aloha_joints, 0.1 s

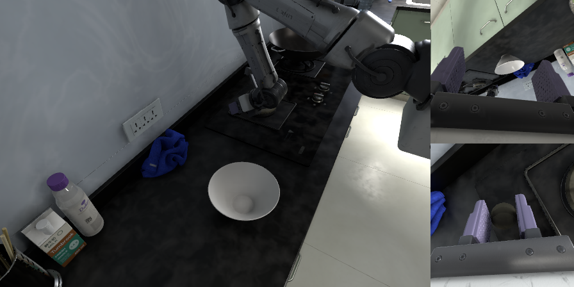R joints 7 116 -110 138 -7 -73 27, -55 -614 100, -13 -76 -64, -92 33 -20, 36. L joints 72 22 -62 110 88 -88 121, 450 -16 266, -6 -45 -89, 63 -71 32, 94. Torso joints 327. Base. Camera 605 -261 630, -59 -42 -69, -53 84 -5
[1.257, 0.392, -1.085, 1.916, 1.530, -1.544, 2.110, 1.00, 0.115, 2.016, -1.918, 2.409, -0.118, -1.270, 0.467, 0.38, 0.327, 0.000, 0.000, 0.000]

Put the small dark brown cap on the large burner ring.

[1.257, 0.392, -1.085, 1.916, 1.529, -1.544, 2.110, 1.00, 0.070, 1.943, -2.091, 2.392, -0.289, -1.343, 0.570, 0.00, 0.327, 0.000, 0.000, 0.000]
